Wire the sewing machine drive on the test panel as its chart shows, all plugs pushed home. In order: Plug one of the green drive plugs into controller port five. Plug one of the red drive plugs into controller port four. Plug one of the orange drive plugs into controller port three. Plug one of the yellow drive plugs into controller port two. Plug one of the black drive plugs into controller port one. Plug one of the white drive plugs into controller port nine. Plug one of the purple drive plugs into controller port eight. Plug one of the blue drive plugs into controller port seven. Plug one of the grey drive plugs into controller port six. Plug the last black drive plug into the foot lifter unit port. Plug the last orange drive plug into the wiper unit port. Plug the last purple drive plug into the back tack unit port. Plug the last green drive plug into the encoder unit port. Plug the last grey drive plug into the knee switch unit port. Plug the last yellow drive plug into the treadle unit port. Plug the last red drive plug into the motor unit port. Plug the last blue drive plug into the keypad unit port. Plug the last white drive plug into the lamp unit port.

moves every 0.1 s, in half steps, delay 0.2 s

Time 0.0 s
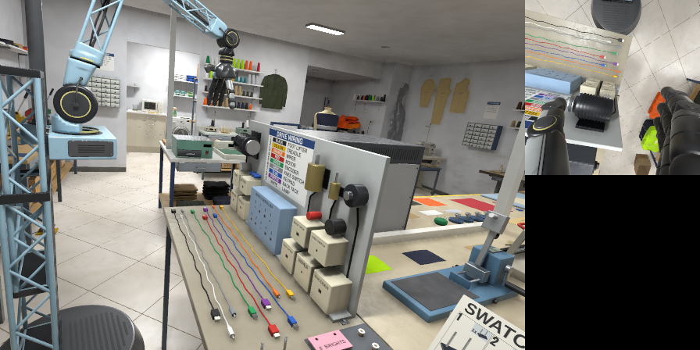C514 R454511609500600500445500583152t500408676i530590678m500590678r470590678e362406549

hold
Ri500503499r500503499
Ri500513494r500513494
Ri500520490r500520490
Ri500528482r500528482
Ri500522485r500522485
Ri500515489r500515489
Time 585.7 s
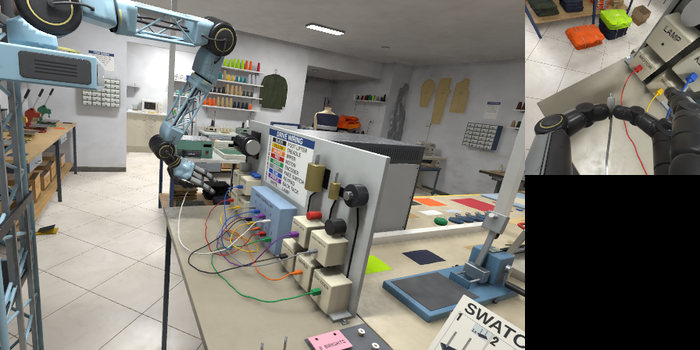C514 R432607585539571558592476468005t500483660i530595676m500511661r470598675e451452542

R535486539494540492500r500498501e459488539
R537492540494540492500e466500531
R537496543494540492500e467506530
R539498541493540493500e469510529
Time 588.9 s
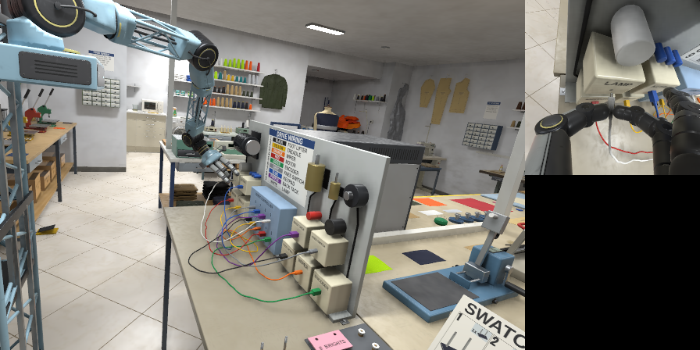C514 R467604616572568485521458412004t500483660i530593677m500511661r470593677e433465558

R509498503502502499500
R509498503
R507498503
Rt500512493i500502499m500482489r500501500
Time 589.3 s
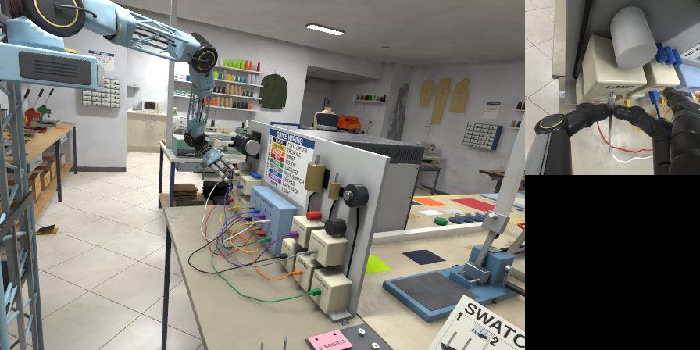C514 R469604617572568482517458411004t500483660i530593677m500511661r470593677e433467559

Rt500513491m500479486
Rt500515490m500477484
Rt500517489m500474482
Rt500520487m500471478
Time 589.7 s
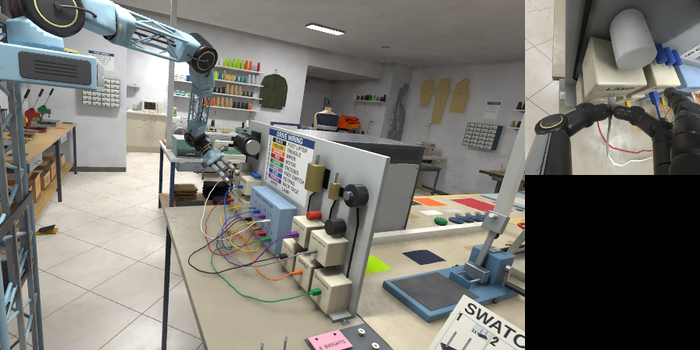C514 R469604618572568482517459411004t500483660i530594676m500511661r470595677e433467559

R505500497t500520486m500470477
R505498494
R509496492
R509496489
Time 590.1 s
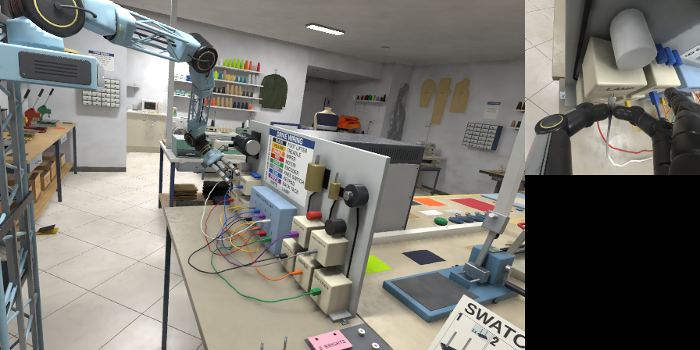C514 R469604617572568482517459411004t500483660i530595676m500511661r470595677e433467559

R510494490
R510494493
R511496495
R513500494
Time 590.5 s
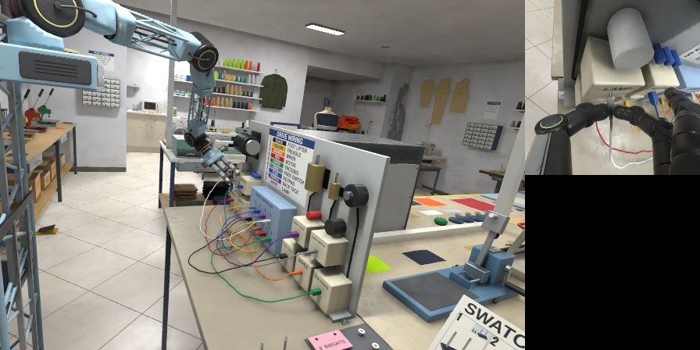C514 R469604617571568483518459411004t500483660i530595676m500511661r470595677e434466558

hold
R511500495
R509498496499502498500
R508498494
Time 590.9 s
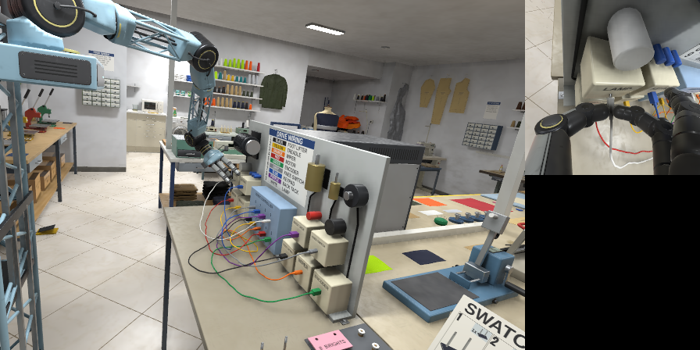C514 R469604616571568483518459411005t500483660i530595676m500511662r470595677e434466558

R508496494m500469475
hold
hold
hold
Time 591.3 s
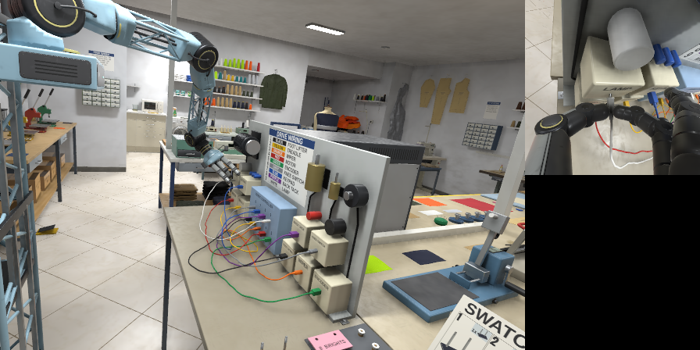C514 R469604616572568483518458411005t500483660i530595676m500511662r470595677e434466558

hold
Rt500511494m500483489
Rt500499500m500499500
Rm500501500
Rt500499500
Rt500499500m500502500
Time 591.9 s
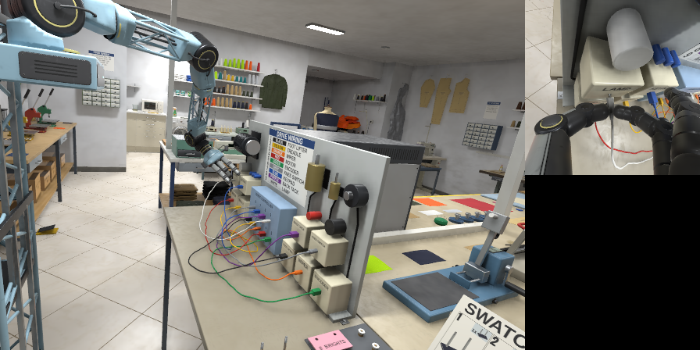C514 R470604616572568482517458411005t500482660i530595676m500511662r470595677e434466558

Rt500497499i500513493m500505499r500514493
Rt500495499i500520489m500508499r500519490
Rt500495499m500508499r500518489
Rt500497499i500515490m500505499r500513491
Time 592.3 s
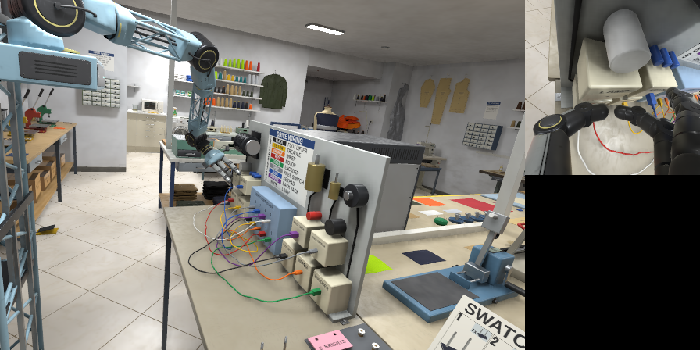C514 R471604616572567482517458411010t500481659i530600673m500514661r470601674e434466558

Rt500499499i500512491r500510492
Ri500510492r500510491
Rr500507494
Rr500505496
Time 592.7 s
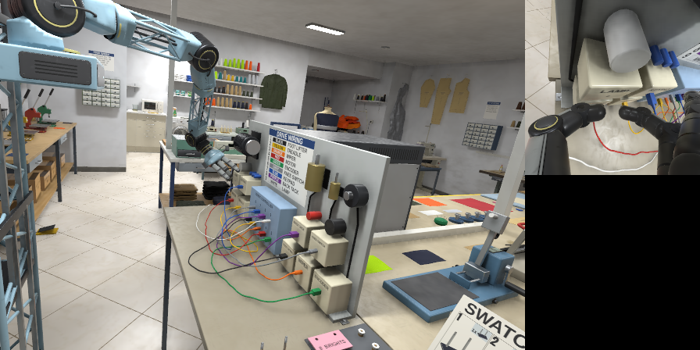C514 R471604616572567482517458411019t500477658i530620661m500520660r470618663e434466558

Rr500503498
Ri500501499
hold
R499500498501500502500
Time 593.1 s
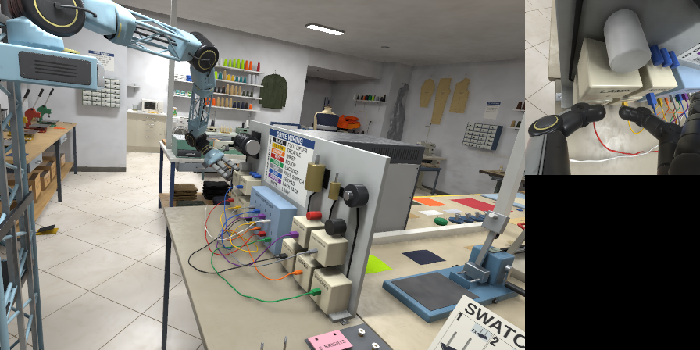C514 R470604616572567482517458411019t500477658i530624657m500520660r470625657e434466558

R495502496502498503500
R492504496503498505500
R491504494502498506500
R492504496502500506500
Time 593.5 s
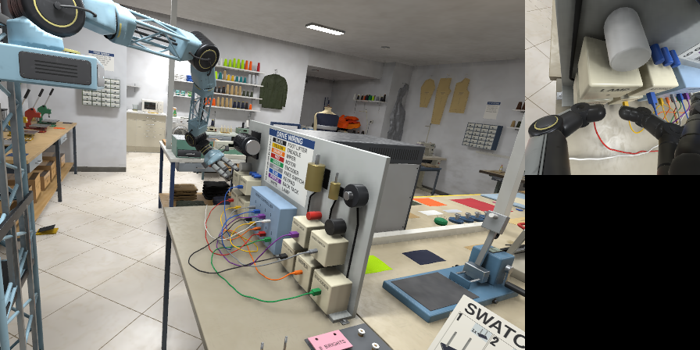C514 R470604615571568483518459410019t500477658i530625657m500520660r470625657e435466557

R492504496502500506500
R492506496503500505500
R492504496503498505500
R492504496502498506500
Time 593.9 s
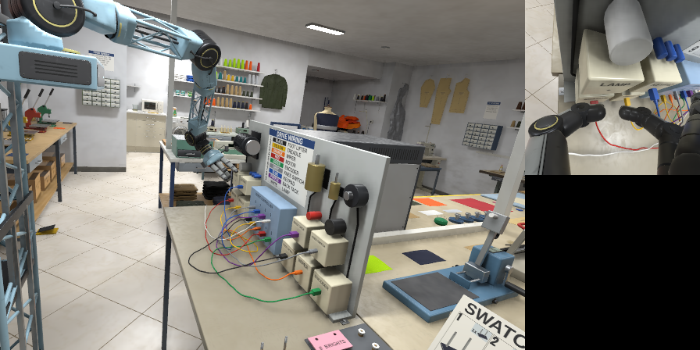C514 R468605615568571484520461410019t500477658i530625657m500520660r470625657e436464556

hold
hold
hold
hold
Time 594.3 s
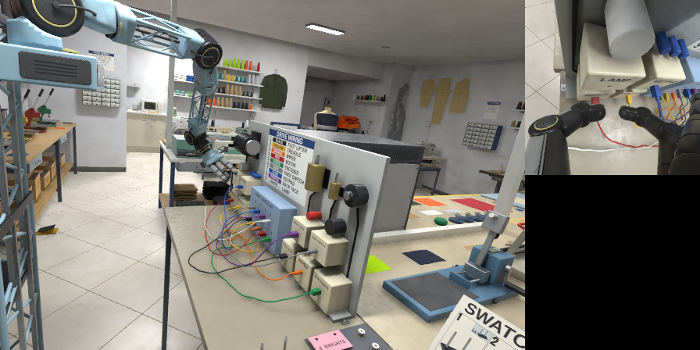C514 R467606614566573486522463410019t500477658i530625657m500520660r470625657e438463555

hold
hold
hold
hold
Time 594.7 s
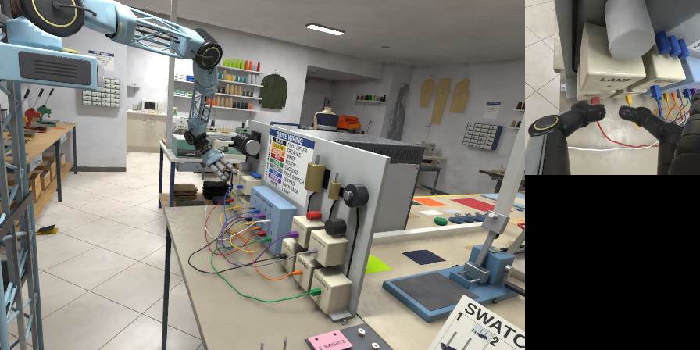C514 R467606614566573486522463410019t500477658i530625657m500520660r470625657e438463555

hold
hold
hold
hold
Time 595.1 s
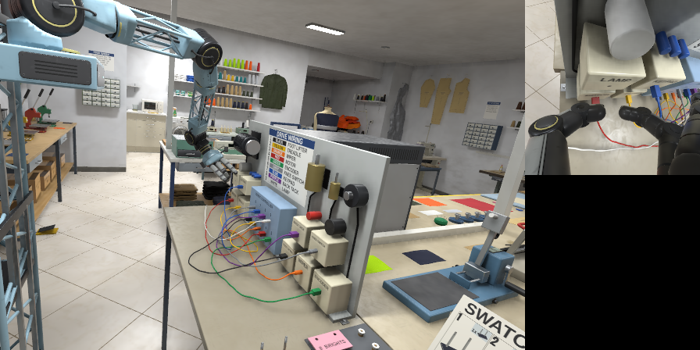C514 R467606614566574486522463410019t500477658i530625657m500520660r470625657e438463555

hold
R485492493500496500500
R468484488502490499500
R443472481503484500500
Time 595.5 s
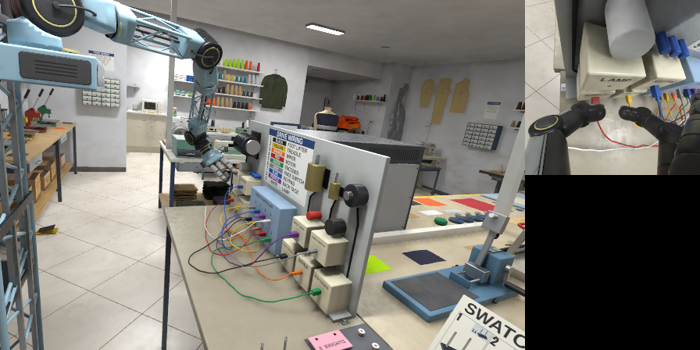C514 R467606614566573486522463410019t500477658i530625657m500520660r470625657e438463555

R427464475502478503500
R413458470503472505500
R409456468503468505500
R417460472503464505500
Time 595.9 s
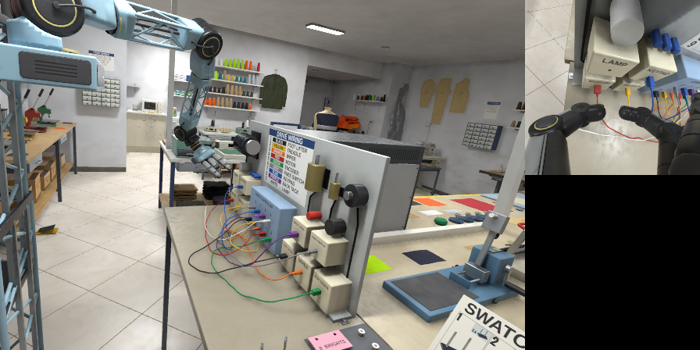C514 R455600610567574496534465413019t500477658i530625657m500520660r470625657e437455555

R433470481502462506500
R457484491502462506500e509464484
R476494500502462506500e518478480
R488502504502460506500
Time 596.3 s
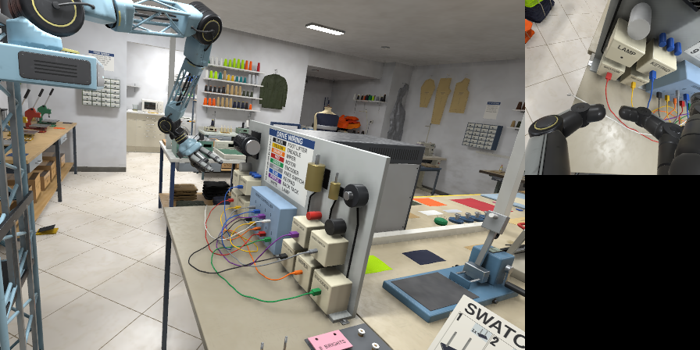C514 R439593606563576514556468424019t500477658i530625657m500520660r470625657e436441554

R493502507502460506500
R496504508500460507500
R497502509500460507500
R497504509500460507500
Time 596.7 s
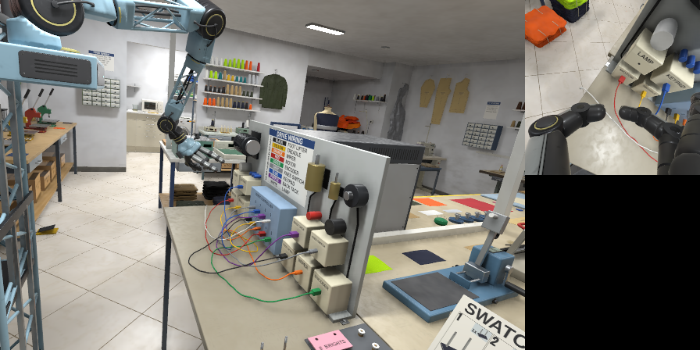C514 R436593607554578531576471442019t500477658i530625657m500520660r470625657e439437550

R499504508501460509500
R498504511501460509500
R498502511500460507500
R496504512500460507500
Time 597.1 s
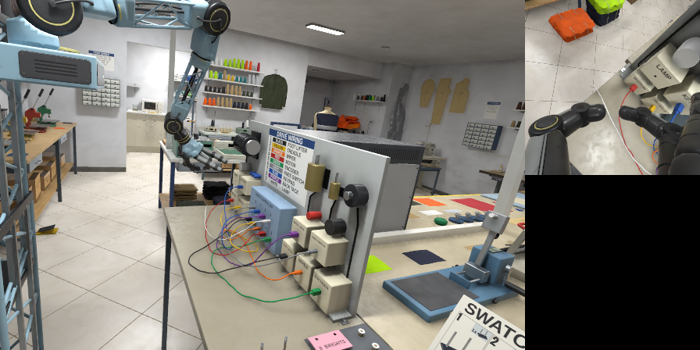C514 R435594609539581544590475465019t500477658i530625657m500520660r470625657e444435544

R498504511500460507500
R498504511499460508500
R501502512497460507500
R499502513497458507500
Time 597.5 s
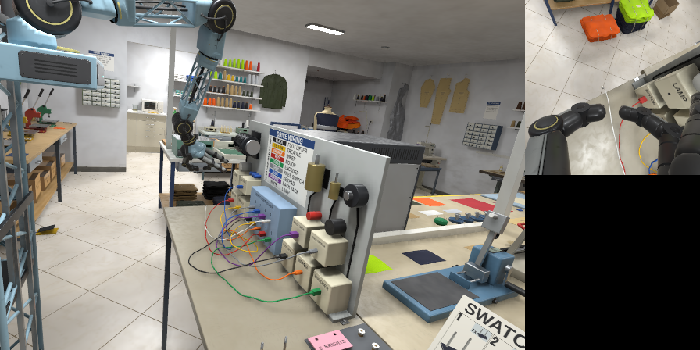C514 R433595612523582552597479492019t500477658i530625657m500520660r470625657e450433538

R499504513497458507500
R499504513497460507500
R499504513496460505500
R498504514496460505500
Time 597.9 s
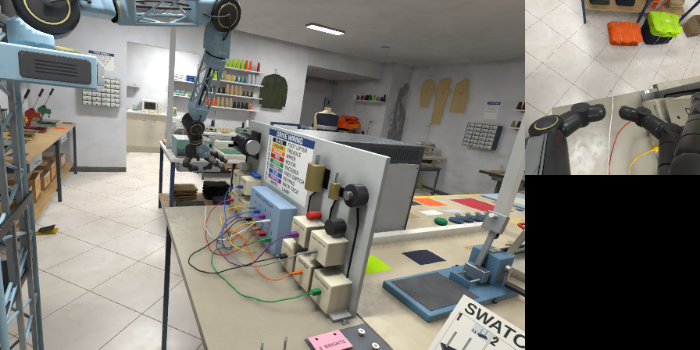C514 R432595614504584554596482520019t500477658i530625657m500520660r470625657e454433532

R499508516495460506500
R504528517495460506500
R512552521496462505500
R519580521497472502500
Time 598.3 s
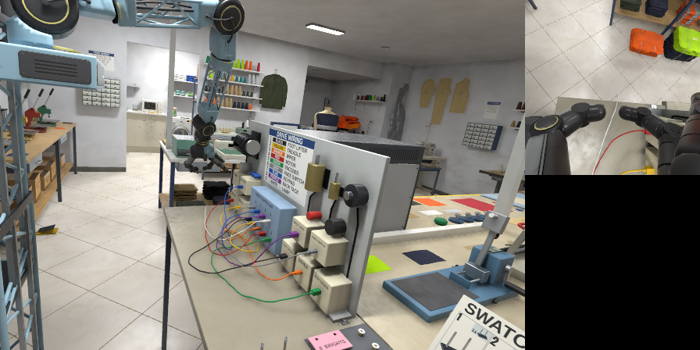C514 R431597617487586549587486547019t500477658i530625657m500520660r470625657e458436528

R528598522498482501500
R530610518498490501500
R530610515500494500500
R527598515500496500500
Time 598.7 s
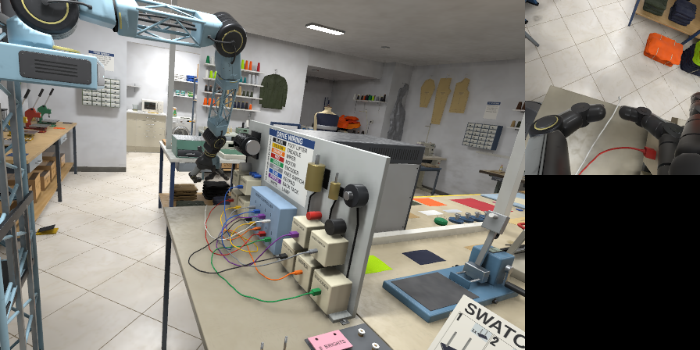C514 R435613621477587544577489562019t500477658i530625657m500520660r470625657e462453528

R524584513
R517560510502498499500
R511540505
R507518503
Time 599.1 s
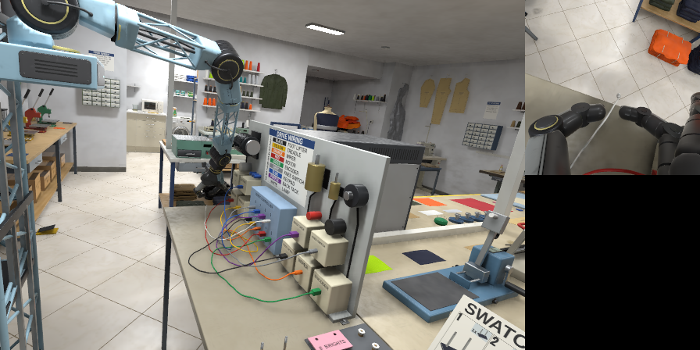C514 R441632624475587542576490565019t500477658i530625657m500520660r470625657e462476528

hold
hold
hold
R499510498
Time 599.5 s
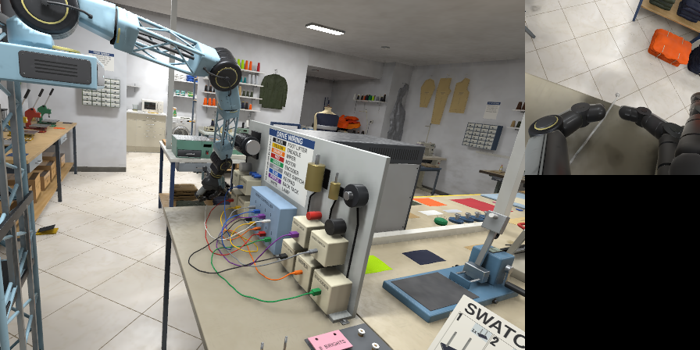C514 R442636624475587543575490565019t500477658i530625657m500520660r470625657e461482527

R499522498
R499532498
R500532500
R500528500
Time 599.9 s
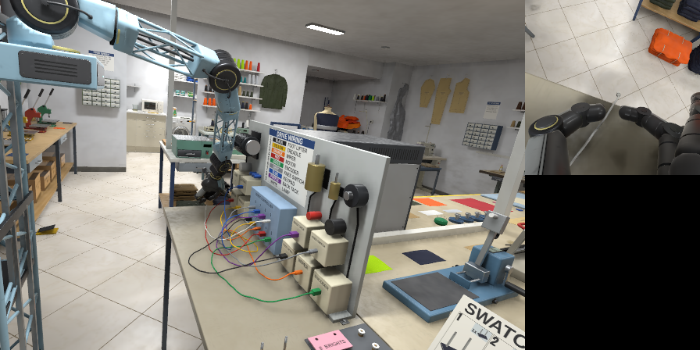C514 R442639624475587543575489565019t500477658i530625657m500520660r470625657e461484527

R500522500
R500512500
R500504500
hold
